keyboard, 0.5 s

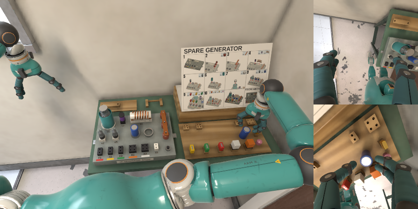R 409 710 491, 0 100 0, 91 0 -41, 42, tips 0 -30 145, 12 29 146, -12 29 147. L -451 511 521, 0 100 0, 98 0 18, 126, tips 0 75 145, 12 -74 147, -12 -74 147. Base. Camera 1621, -1 75 66, 100 1 0

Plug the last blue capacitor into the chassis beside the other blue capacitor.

R> a1 f20 s1 x1
